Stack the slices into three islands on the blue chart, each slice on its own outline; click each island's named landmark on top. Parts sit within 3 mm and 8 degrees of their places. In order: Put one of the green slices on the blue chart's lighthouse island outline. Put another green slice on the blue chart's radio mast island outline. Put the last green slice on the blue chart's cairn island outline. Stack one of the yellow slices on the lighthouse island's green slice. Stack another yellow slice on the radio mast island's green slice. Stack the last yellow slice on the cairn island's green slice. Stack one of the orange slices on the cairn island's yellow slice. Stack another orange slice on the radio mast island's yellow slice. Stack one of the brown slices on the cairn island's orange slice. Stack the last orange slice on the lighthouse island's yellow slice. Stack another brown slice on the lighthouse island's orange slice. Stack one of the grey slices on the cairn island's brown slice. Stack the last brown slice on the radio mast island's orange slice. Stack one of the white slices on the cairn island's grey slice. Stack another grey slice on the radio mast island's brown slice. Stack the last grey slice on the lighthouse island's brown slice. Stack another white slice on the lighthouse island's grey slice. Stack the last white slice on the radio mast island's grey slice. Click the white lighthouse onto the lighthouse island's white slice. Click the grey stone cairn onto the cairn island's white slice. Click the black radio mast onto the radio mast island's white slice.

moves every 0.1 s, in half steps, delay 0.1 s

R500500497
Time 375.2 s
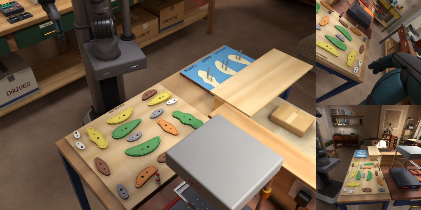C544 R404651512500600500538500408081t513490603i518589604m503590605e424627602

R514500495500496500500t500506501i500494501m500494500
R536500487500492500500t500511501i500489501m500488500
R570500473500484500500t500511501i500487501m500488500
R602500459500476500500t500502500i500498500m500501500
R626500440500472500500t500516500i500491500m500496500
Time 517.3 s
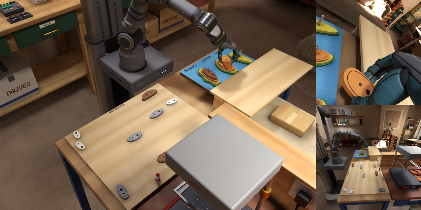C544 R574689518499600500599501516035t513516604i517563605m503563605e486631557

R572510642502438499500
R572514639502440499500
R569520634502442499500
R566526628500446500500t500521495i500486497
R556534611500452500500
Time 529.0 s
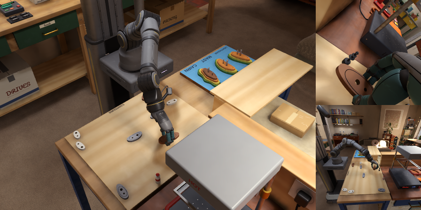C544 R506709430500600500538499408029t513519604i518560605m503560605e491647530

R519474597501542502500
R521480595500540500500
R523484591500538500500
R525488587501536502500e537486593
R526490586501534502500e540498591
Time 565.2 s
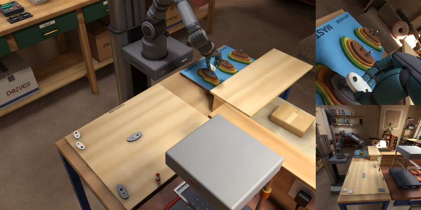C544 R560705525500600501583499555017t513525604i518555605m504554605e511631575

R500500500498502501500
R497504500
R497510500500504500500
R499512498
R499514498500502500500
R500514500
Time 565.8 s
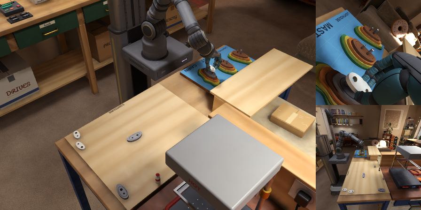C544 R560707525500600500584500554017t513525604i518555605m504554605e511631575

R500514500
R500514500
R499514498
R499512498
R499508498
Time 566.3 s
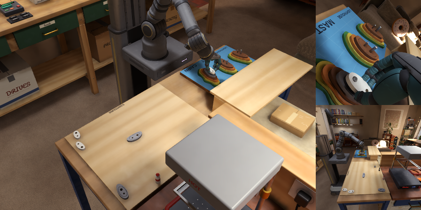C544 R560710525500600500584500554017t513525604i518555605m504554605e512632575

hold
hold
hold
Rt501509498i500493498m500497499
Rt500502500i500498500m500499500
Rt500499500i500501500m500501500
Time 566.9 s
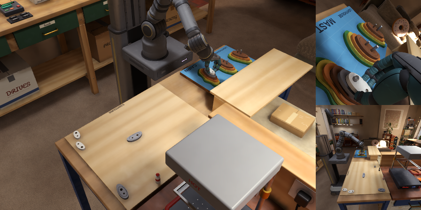C544 R560711525500600500584500554018t513524604i518555605m504554605e512632575

Rt500499500i500502500m500502500
Rt500499500i500502500m500502500
Rt500499500i500502500m500502500
hold
Rt500498500
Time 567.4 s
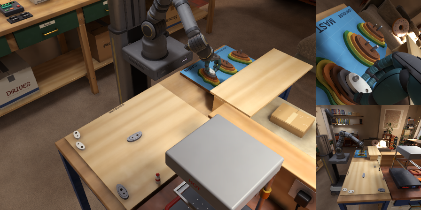C544 R560711525500600500584500554023t513522604i518559606m504558605e512632575

R499496498t500497500i500502500m500502500
R496476495500502500500t500495500i500503500m500504500
R484460482500508500500
R452456451500526500500e487494503
R421466417500542500500t500498500i500502500m500502500
R397480393500556500500t500497500m500502500
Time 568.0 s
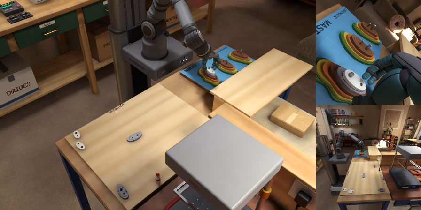C544 R553704518500600500590500543032t512517604i518562606m504562605e510631575

R388490385500560500500t500498500
R384496383500562500500
R384498383500562500500
R384500383500564500500
R384500383500562500500e496532440
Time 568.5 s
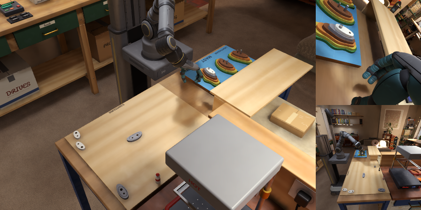C544 R531703496500600501600500503035t512516604i518563606m504563605e509633568

R384502383498562501500e494538434
R384504383498562501500e489544430
R385506381498564501500e479550428
R385510381498562501500e471558426
R386516383498562501500e461566427
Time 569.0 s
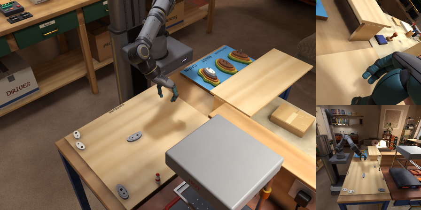C544 R505703471500600501590500457035t512516604i518563606m504563605e506642553

R389524386497560500500e453572430
R399532396497556500500e451574437
R410538407497550500500
R430542426498540501500
R447546442498530501500
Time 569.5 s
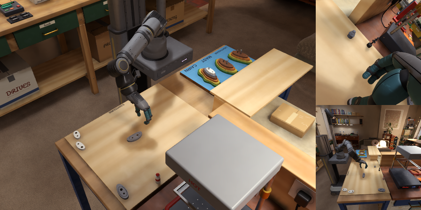C544 R481710447500600501563501422035t512515604i518563606m504563605e494661537

R464550457497522500500
R477550470499516498500
R485544481
R491536492500506500500
R498520497498502501500
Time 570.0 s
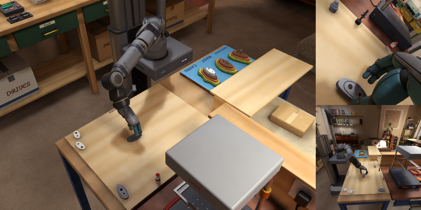C544 R475720441501600500553500415035t512515604i518563606m504563605e489669533

hold
R502500499
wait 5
R501500502
hold
hold
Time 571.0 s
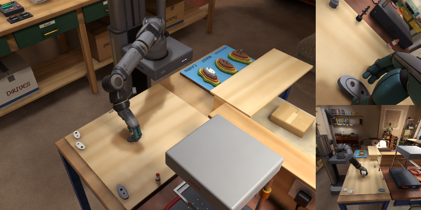C544 R475722441500600500553500415035t512515604i518563606m504563605e490669533

hold
R503508500
R503518500
R503518500
R500512500t500503500i500496500m500497500
Rt500505500i500494500m500495500
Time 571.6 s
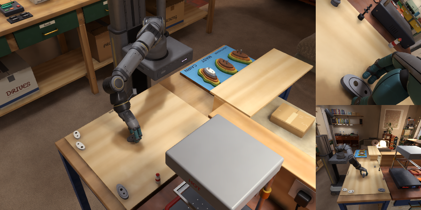C544 R475724441500600500553500415035t512515604i518563606m504563605e490670533

R500502500t500505500i500494500m500495500
Rt500505500i500496500m500495500
Rt500502499i499497499m500499499
R500500500t501510498i499492498m500498499
Rt502518495i499488496m500496498
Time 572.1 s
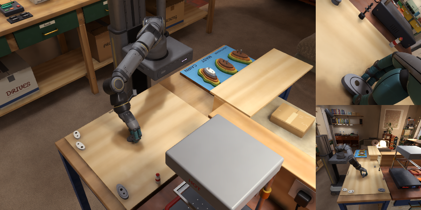C544 R475725441500600500553500415026t512519604i518557606m504558605e490670533

Rt502520494i500487496m500495498
R500496500t502520494i500486496m500494498
R503476500
R508452504500502500500
R524434512500508500500
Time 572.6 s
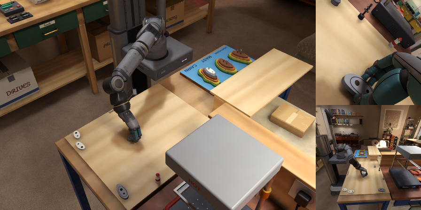C544 R475723441500600500553500415023t512521604i519556605m504557605e490670533

R540432522500514500500
R556440530500518500500e571434536
R565450535500522500500
R577460544503526500500
R589466553503530500500
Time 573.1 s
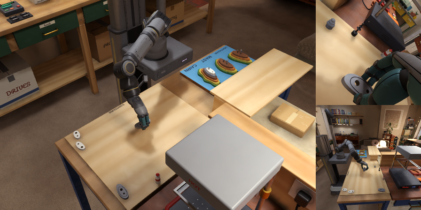C544 R487709447500600500541499409023t512521604i519556605m504557605e504655541

R598472561501532502500
R600478564500534500500
R597482566500534500500e575456591
R596486568500534500500e571470589
R593488567500534500500e570482587
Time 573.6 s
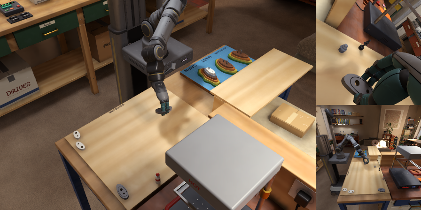C544 R508704460500600500516500401023t512521604i519556605m504557605e521643560

R591492569500532500500
R587494569502532499500
R586494572503532500500
R586496575501534502500e575532586
R586496578501534502500e577544590
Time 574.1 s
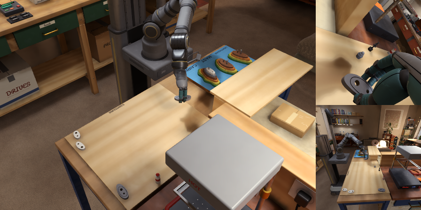C544 R525703474500600500494500400023t512521604i519556605m504557605e533642575

R587498582500536500500e572556593
R587498587500536500500e562562593
R588500594500538500500e554568592
R587500599502538499500e544570590
R587500605502540499500
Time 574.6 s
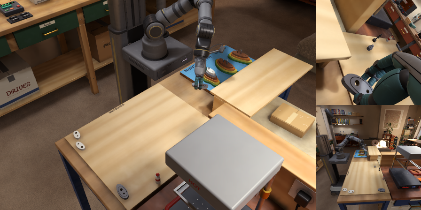C544 R546703495500600499465499406023t512521604i519556605m504557605e550657599

R587500609502542499500
R588500619503544500500
R587502625503546500500
R582502626503546500500
R577502625503544500500e499544544
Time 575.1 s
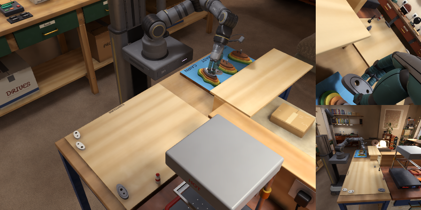C544 R563703518500600499439500421023t512521604i519556605m504557605e552668613

R567502615503540500500
R555502604503536500500
R543504585503530500500
R536508569503524500500
R525512549503518500500
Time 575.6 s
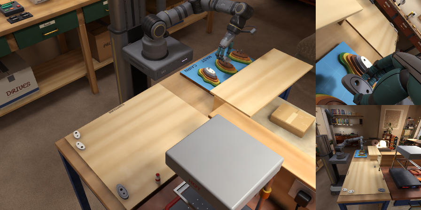C544 R577703543500600499419499442023t512521604i519556605m504557605e552675622

R517514532502512499500
R508510517t504520494i498486495m500495499
R502504506502502499500
hold
hold
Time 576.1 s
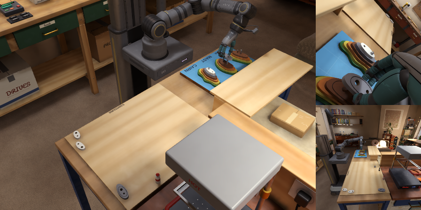C544 R579705547500600499416500446023t514521604i517556605m504557605e551676623

hold
hold
R499500496t501520494
hold
hold
hold
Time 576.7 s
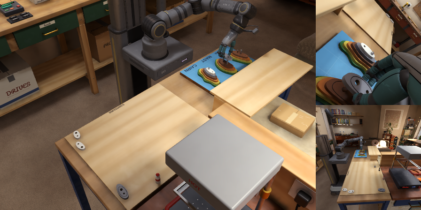C544 R579705547500600500416500446023t513521604i517556605m504557605e551676622

R499500498
R497504500500496500500
R497508500500492500500
R497512500500492500500
R499514498
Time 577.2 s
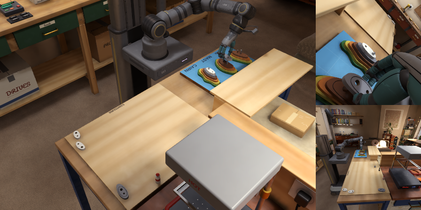C544 R579706547500600500417500444023t513521604i517556605m504557605e551676623

R499514498
R499514498t500520494i500486496
R499512498
R499514498
R499514498e503510500
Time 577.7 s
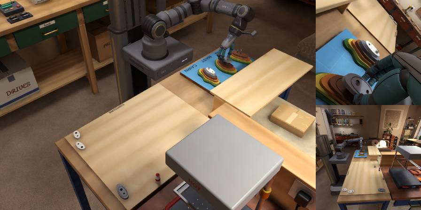C544 R579709547500600500418500443023t512521604i518556605m504557605e551678624

R499514498e503512500
R499514498e503510500
R499514498e501510502
R499512498
R499508498
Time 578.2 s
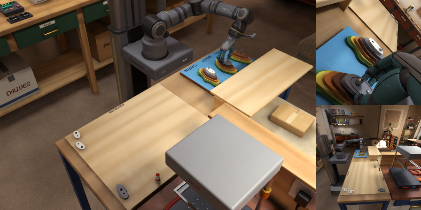C544 R579712547500600500418500443023t512521604i518556605m504557605e551680625

R499504498
hold
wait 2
Rt501510498i500493498m500497499
Rt500501500i500499500m500499500
Rt500499500i500501500m500501500
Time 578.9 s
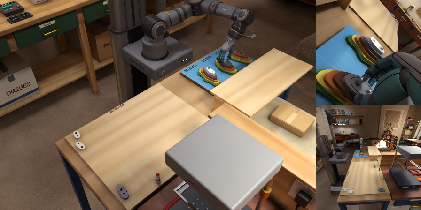C544 R579713547500600500418500443023t512521604i518556605m504557605e551680625

Rt500499500i500502500m500502500
Rt500499500i500502500m500503500
Rt500498500i500502500m500503500
Ri500502500m500501500
Ri500502500
R499492498t501496500i500505500m500504500
R499476498
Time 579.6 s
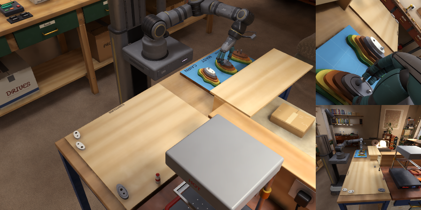C544 R579713547500600500418500443031t511517604i518561606m504561605e551680625

R499462498
R499452498
R499454498t501503500i500498500m500499500
R499464498t501510499i499493499m500497499
R500478497t500502500i500498500m500499500
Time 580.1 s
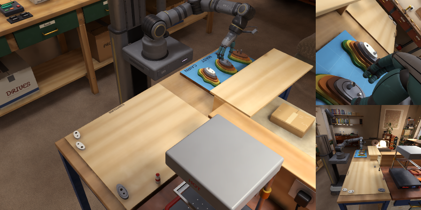C544 R579705547500600500418500443036t513516604i518564606m503564605e551676623

R500488497t500508499i500495499m500497500
Rt500498500i500501500m500498500
R499498498
hold
hold
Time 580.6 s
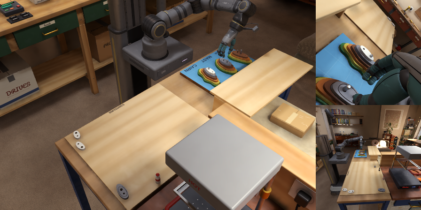C544 R579703547500600500418500443029t513519604i518561605m504561605e551675623

B500498500
B500492500
B500484500
B500475500
B500467499
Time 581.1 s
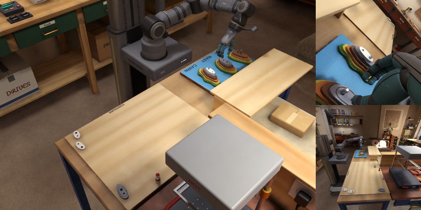C544 R576703544500600500418500443031t513518604i518561605m504561605e546675619

B500460499
B500453499
B500446500
B500440499
B500435499
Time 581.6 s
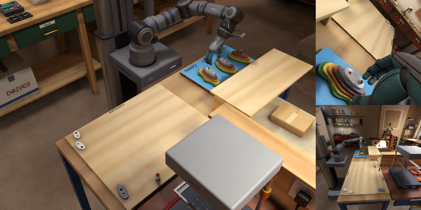C544 R558703528500600500418500443031t513518604i518561605m504561605e527675602

B500432499
B500429499
B500427499
B500426499
B500426499
